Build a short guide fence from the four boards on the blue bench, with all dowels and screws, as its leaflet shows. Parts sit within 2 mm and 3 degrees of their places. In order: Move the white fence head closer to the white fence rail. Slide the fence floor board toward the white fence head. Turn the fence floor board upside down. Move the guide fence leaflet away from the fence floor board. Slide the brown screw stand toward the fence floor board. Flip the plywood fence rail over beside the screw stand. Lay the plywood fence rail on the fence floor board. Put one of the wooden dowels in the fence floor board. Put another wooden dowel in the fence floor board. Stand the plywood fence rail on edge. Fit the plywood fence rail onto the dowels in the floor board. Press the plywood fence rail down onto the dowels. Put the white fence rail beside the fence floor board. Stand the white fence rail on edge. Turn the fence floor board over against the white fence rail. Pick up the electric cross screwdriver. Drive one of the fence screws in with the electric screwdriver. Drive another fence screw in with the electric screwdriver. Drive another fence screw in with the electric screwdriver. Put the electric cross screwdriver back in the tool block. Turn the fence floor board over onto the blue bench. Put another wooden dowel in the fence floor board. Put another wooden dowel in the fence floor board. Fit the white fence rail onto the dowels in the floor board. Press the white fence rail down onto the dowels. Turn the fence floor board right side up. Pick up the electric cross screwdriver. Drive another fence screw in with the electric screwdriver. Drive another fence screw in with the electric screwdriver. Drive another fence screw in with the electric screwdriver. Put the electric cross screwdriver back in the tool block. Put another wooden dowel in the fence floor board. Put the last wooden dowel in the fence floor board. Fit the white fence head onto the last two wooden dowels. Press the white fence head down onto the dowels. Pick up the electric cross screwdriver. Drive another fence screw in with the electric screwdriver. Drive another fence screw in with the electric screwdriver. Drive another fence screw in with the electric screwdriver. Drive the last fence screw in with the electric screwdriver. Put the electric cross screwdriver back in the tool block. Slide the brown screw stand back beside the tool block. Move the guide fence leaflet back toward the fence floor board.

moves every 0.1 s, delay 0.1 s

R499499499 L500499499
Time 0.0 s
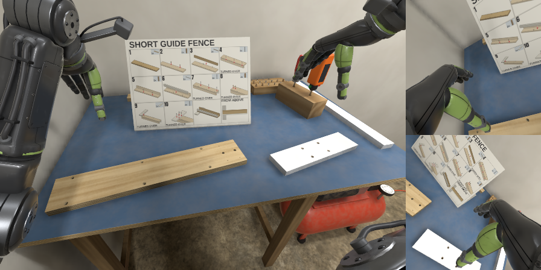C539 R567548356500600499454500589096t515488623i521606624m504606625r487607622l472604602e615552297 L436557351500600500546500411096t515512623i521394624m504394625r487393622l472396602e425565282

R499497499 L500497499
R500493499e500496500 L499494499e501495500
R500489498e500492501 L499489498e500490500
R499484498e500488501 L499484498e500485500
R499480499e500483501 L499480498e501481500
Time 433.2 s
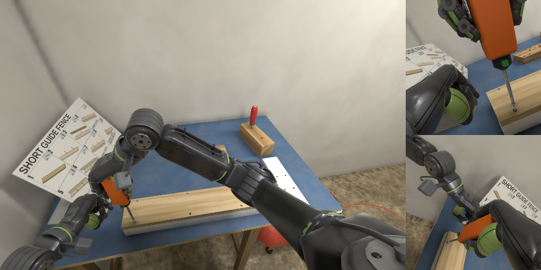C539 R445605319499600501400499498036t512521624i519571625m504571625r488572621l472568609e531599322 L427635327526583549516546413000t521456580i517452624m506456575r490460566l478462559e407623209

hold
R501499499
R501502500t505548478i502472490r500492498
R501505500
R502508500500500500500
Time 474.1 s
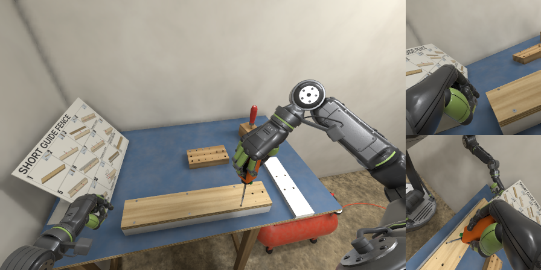C539 R534600334496600501410497456023t500525622i521551621m504575626r489579621l472567610e606582303 L427635327526583549516546413000t521456580i517452624m506456575r490460566l478462559e406623209

R499498498
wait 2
R500500498
R500502498
R499503499
R499503499
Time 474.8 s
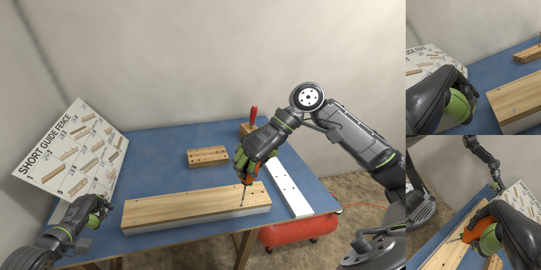C539 R534601333496600501410497456023t500525622i521551621m504575626r489579621l472567610e607583302 L427635327526583549516546413000t521456580i517452624m506456575r490460566l478462559e406623209

R500503499
R500502498501500501500
R499502498
R499503498
R499503499
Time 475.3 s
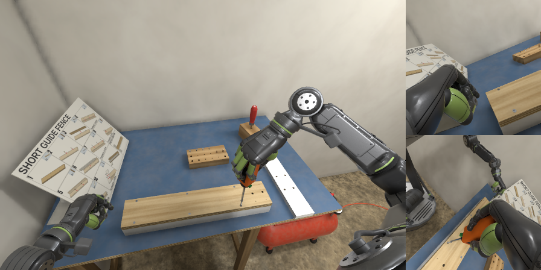C539 R534604334495600502410496456023t500525622i521551621m504575626r489579621l472567610e607584301 L427635327526583549516546413000t521456580i517452624m506456575r490460566l478462559e406623209

R500503499
R500503498
R500503498
R499503498
R499504499
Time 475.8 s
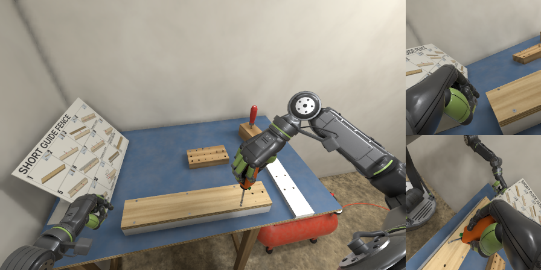C539 R534606334495600502410496456023t500525622i521550621m504575626r489579621l472567610e607585300 L427635328526583549516546413000t521456580i517452624m506456575r490460566l478462559e406623209

R500498499
hold
hold
hold
hold
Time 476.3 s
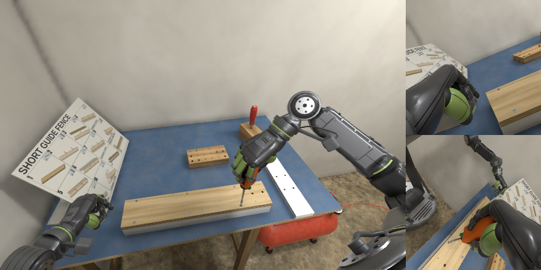C539 R534606334495600502410496456023t500525622i521550621m504575626r489579621l472567610e607585300 L427635328526583549516546413000t521456580i517452624m506456575r490460566l478462559e406623209

hold
hold
R499499499
R499501499
R500504499500500500500
R500507499
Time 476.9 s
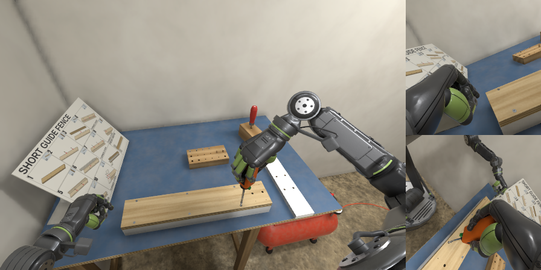C539 R534606334495600502411496456023t500525622i521550621m504575626r489579621l472567610e607585300 L427635328526583549516546413000t521456580i517452624m506456575r490460566l478462559e406623209

R500509499
R500510499
Rt520549476i499491495m500477493r499493499l500495499
R500511500
hold
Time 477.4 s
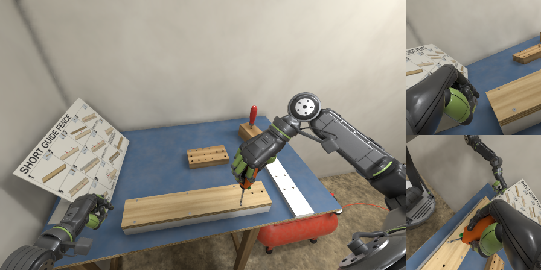C539 R534607334494600504411496455023t500525622i521549620m504575626r489579621l472567610e607586301 L427635328526583549516546413000t521456580i517452624m506456575r490460566l478462559e406623210

R500511499
hold
R501511500
hold
R500511500
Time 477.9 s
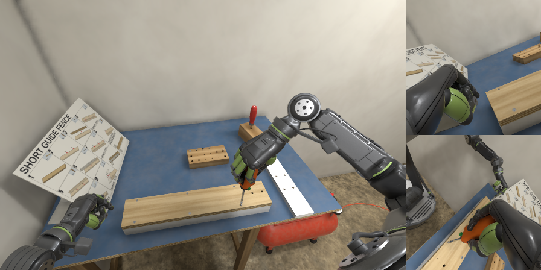C539 R534607334495600504411497455023t505526623i522550620m503576626r488578621l470563609e607586301 L427635328526583549516546413000t521456580i517452624m506456575r490460566l478462559e406623210

R500511500
R500511500
R500511500
R500511500
R500511500
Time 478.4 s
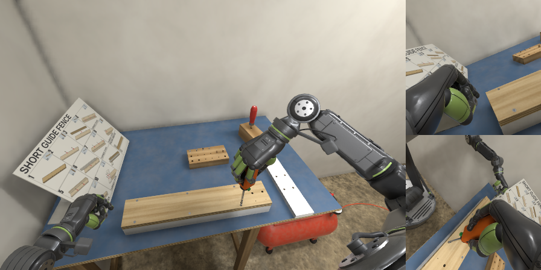C539 R534607334495600504411497455023t504526623i522550620m503576626r488578621l471563609e607586300 L427635328526583549516546413000t521456580i517452624m506456575r490460566l478462559e406623210

R500511500
R500511500
R500511500
R500511500
R500512500
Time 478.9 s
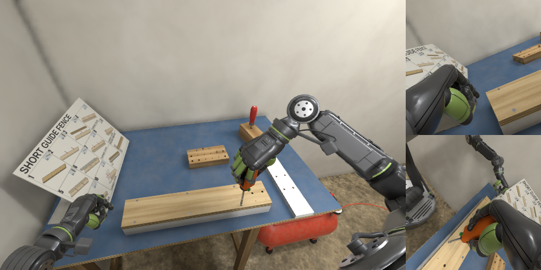C539 R534608334495600504411497455023t504526623i522550620m503576626r488578621l471563609e607586300 L427635328526583549516546413000t521456580i517452624m506456575r490460566l478462559e406623210

hold
hold
hold
R500511500
R500512500
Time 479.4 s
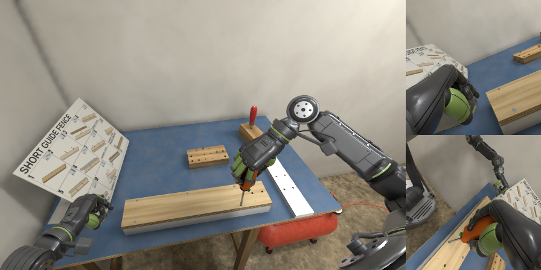C539 R534608334495600504411497455022t504526623i522550620m503576626r488579621l471564609e607586300 L427635328526583549516546413000t521456580i517452624m506456575r490460566l478462559e406623210

hold
hold
hold
R500511500
R500512500
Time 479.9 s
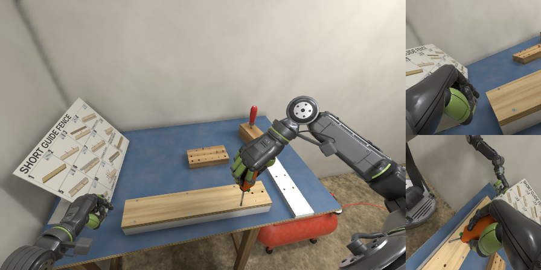C539 R534609334495600504411497455022t504525623i522549620m503576626r488579621l471564609e607587300 L427635328526583549516546413000t521456580i517452624m506456575r490460566l478462559e406623210

hold
hold
hold
R500512500
hold
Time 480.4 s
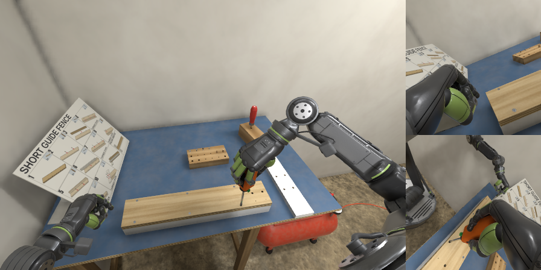C539 R534609334495600504411497455022t504525623i521549620m503576626r488579621l471564609e607587300 L427635328526583549516546413000t521456580i517452624m506456575r490460566l478462559e406623210

hold
R500512500
hold
hold
hold
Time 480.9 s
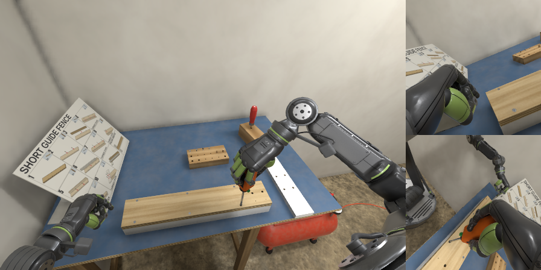C539 R534610334495600504411497454022t503525623i521549620m503576626r488579621l471564609e607587300 L427635328526583549516546413000t521456580i517452624m506456575r490460566l478462559e406623210

R500512500
hold
hold
hold
R500512500
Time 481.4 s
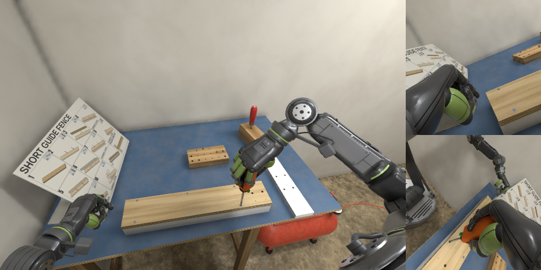C539 R534610334495600504411497454022t503525623i521549620m503576626r488579621l471564609e607587300 L427635328526583549516546413000t521456580i517452624m506456575r490460566l478462559e406623210

hold
hold
R500512499
hold
hold
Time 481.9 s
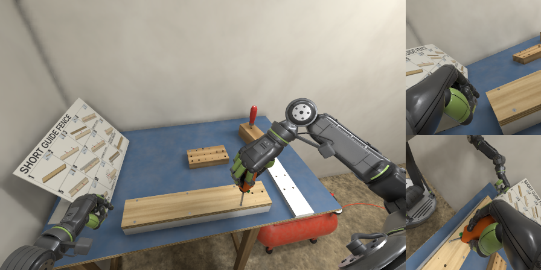C539 R534610334495600504411497454022t503525623i521548620m503576626r488579621l471564609e607587300 L427635328526583549516546413000t521456580i517452624m506456575r490460566l478462559e406623210

hold
R500512500
hold
hold
hold
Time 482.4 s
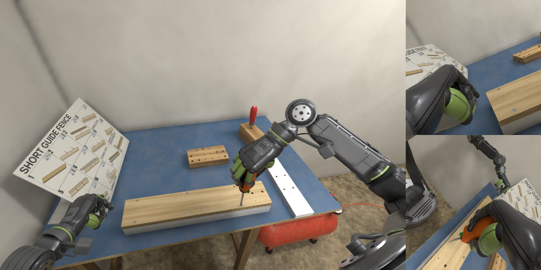C539 R534611334495600504411497454022t503525622i521548619m503576626r488579621l471564609e607587300 L427635328526583549516546413000t521456580i517452624m506456575r490460566l478462559e406623210

hold
hold
hold
R500511500
hold
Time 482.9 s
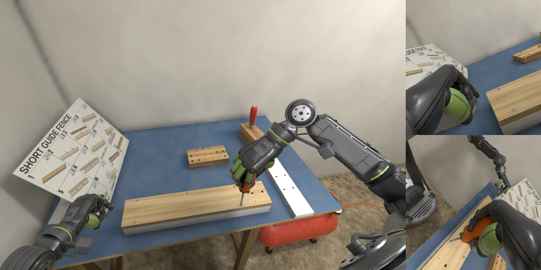C539 R534611334495600504411497454022t503525622i521548619m503576626r488579621l470564609e607588300 L427635328526583549516546413000t521456580i517452624m506456575r490460566l478462559e406623210

R500512499
hold
hold
hold
hold
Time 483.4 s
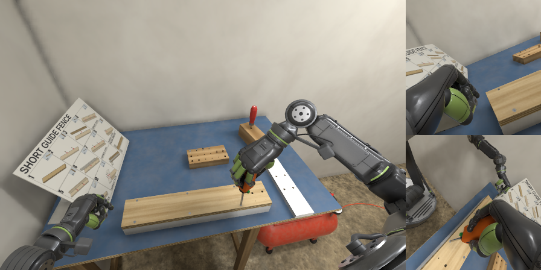C539 R534611334495600504411497454021t503525622i521547619m503576626r488579621l470564609e607588300 L427635328526583549516546413000t521456580i517452624m506456575r490460566l478462559e406623210

hold
hold
hold
R500512500
hold
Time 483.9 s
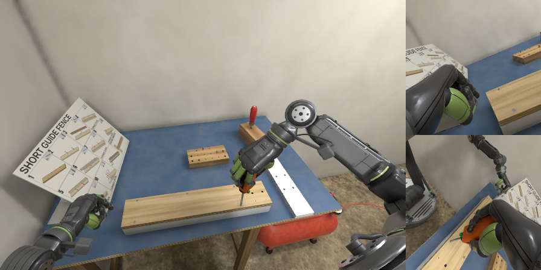C539 R534611334495600504411497454021t502525622i521546619m503576626r488579621l470564609e607588299 L427635328526583549516546413000t521456580i517452624m506456575r490460566l478462559e406623210

hold
R500511499i499497498r500494500l502498500
R500506499
R500501499
R500495499
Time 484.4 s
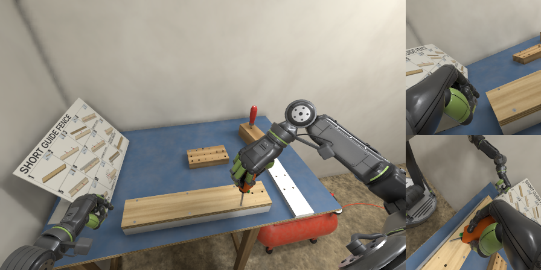C539 R534611334495600504411498454021t501525622i520546618m503576626r488580621l470564609e607588300 L427635328526583549516546413000t521456580i517452624m506456575r490460566l478462559e406623210

R500488499
R500480498t515547477i500492496m502474492r500493499
R499476498
R499483498
Rt509545477i497490495m503472491r501493499l502501500
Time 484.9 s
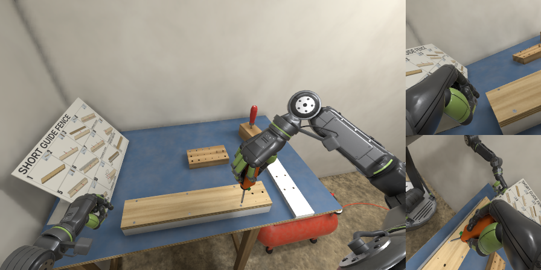C539 R534605334495600502411497455021t508527623i523549620m502578627r487579621l470562609e607584301 L427635327526583549516546413000t521456580i517452624m506456575r490460566l478462559e406623209

hold
R500498498
Rt511545477i500490494l504499500
hold
R500496500
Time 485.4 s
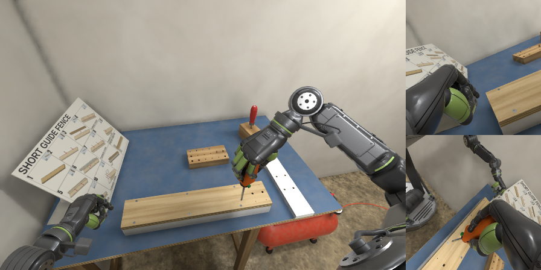C539 R534603333495600502411496455021t503527623i519548620m502577627r487579621l469564609e607584301 L427635327526583549516546413000t521456580i517452624m506456575r490460566l478462559e406623209

R501486504
R503477510500501500500
R506478518500506500500l506498499
R509485524500512500500
R510491526500516500500t512545477m503472490
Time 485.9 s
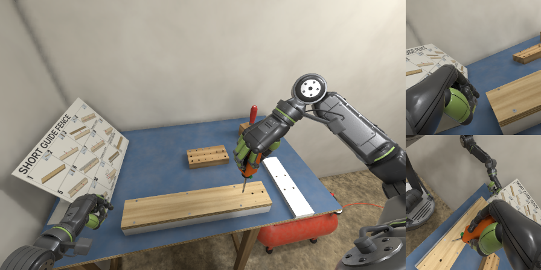C539 R535596338495600502409496459021t502527623i519547619m502577627r487579621l469564609e606581304 L427635327526583549516546413000t521456580i517452624m506456575r490460566l478462559e406623209

R510495527500518501500
R510498528501519501500
R510498528501518500500t512546478i501493497l506499500
R510497528500518500500
R509497528500518500500
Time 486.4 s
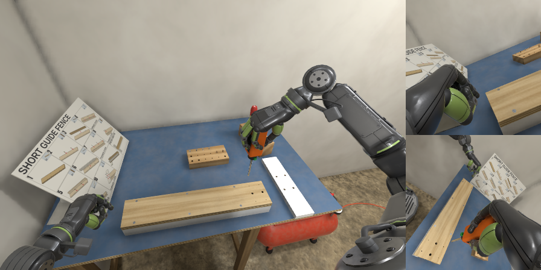C539 R541595354496600502401496490020t502526623i520545618m504577627r488579621l469564609e606578305 L427635327526583549516546413000t521456580i517452624m506456575r490460566l478462559e406623209

R509497527501518500500t509546478i499497498
R510497527501518501500
R510497527501518501500
R510498527500518500500t507545477
R509497528500518500500
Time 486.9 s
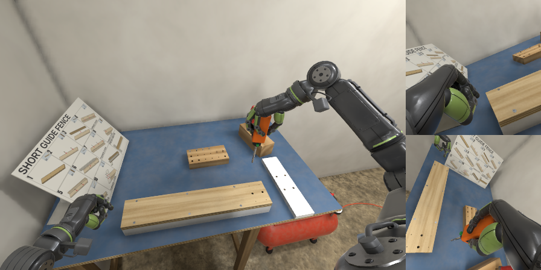C539 R546595370496600503403495524019t504527623i521544618m505577627r488579621l471564610e605577306 L427635327526583549516546413000t521456580i517452624m506456575r490460566l478462559e406623209

R509497528501518500500
R509497527501518500500
R510497527501519500500
R510497528501519500500
R510497528500518501500
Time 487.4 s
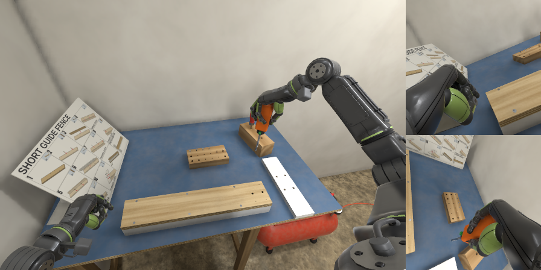C539 R552595386497600503417496555019t503527623i521544618m505577627r488579621l471564610e601577310 L427635327526583549516546413000t521456580i517452624m506456575r490460566l478462559e406623209

R509497527500518501500
R509497527501518500500t507545478r501493499l505498499
R510497527501518499500
R510497528501518500500
R510497528501518500500
